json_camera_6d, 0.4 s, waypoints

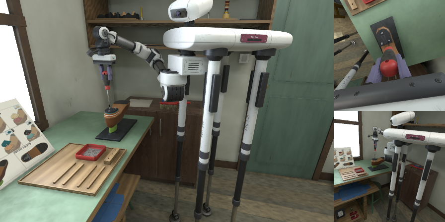R -328 -182 1009, -1 93 38, -96 -12 27, 31. Base. Camera 521, 2 -94 -35
{"arm": {"position": [-0.328, -0.182, 1.009], "rotation": [-0.295, 0.357, -0.886, -0.955, -0.115, 0.272], "gripper": 0.031}, "base": [0.000, 0.000, 0.000]}

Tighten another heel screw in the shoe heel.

{"arm": {"position": [-0.329, -0.182, 1.008], "rotation": [0.652, 0.303, -0.695, -0.758, 0.220, -0.614], "gripper": 0.022}, "base": [0.000, 0.000, 0.000]}
